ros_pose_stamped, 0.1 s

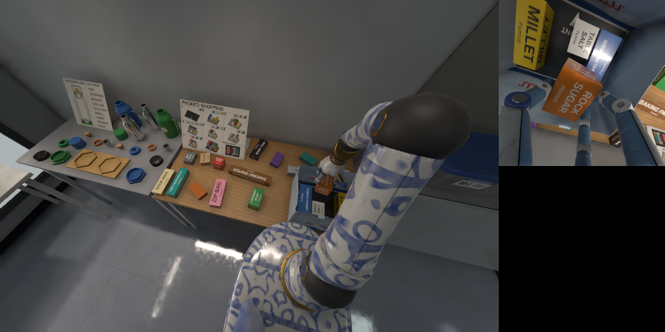R 452 -50 197, 0 2 -100, 15 99 2, 48, tips 0 -54 150, 14 15 150, -15 15 151. Base. Camera 9 169 846, 55 14 -83, 26 -97 0
pose: {position: {x: 0.4523, y: -0.0503, z: 0.1973}, orientation: {x: -0.073, y: -0.997, z: -0.010, w: 0.002}}
gripper: {position: 0.0475}
thumb: {thumb_x: 0.0000, thumb_y: -0.0537, thumb_z: 0.1501}
index: {index_x: 0.0138, index_y: 0.0151, index_z: 0.1497}
middle: {middle_x: -0.0152, middle_y: 0.0147, middle_z: 0.1511}
base: {forward: 0.0000, left: 0.0000, turn_left: 0.000}

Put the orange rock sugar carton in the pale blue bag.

pose: {position: {x: 0.4492, y: -0.0657, z: 0.1621}, orientation: {x: -0.012, y: -1.000, z: -0.006, w: 0.001}}
gripper: {position: 0.0321}
thumb: {thumb_x: 0.0000, thumb_y: -0.0330, thumb_z: 0.1485}
index: {index_x: 0.0086, index_y: 0.0034, index_z: 0.1461}
middle: {middle_x: -0.0104, middle_y: 0.0034, middle_z: 0.1482}
base: {forward: 0.0001, left: 0.0002, turn_left: 0.000}
